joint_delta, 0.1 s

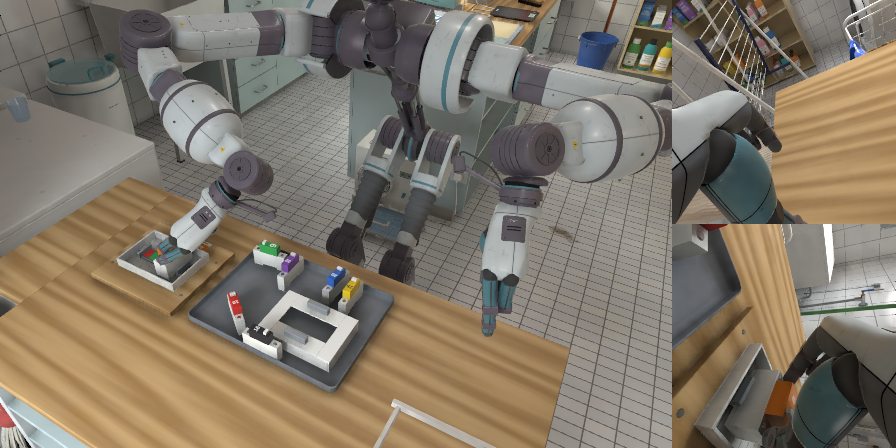R joints 130 30 -114 110 43 -98 64, 754 -157 84, 5 -70 -72, 100 8 -1, 35, tips 21 19 153, 22 97 154, 9 53 90. L joints -24 95 63 118 66 -75 57, 654 502 217, -1 0 -100, -93 -37 1, 61, tips 21 -3 153, 21 -113 155, 9 -54 93. Torso joints 382. Camera 1287 603 848, -66 -42 -63, -54 84 1

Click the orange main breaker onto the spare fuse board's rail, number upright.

R499506504502502506501501t500500500i500500500m500501502 L500500500500500500500499t500500500i500500500m500500500
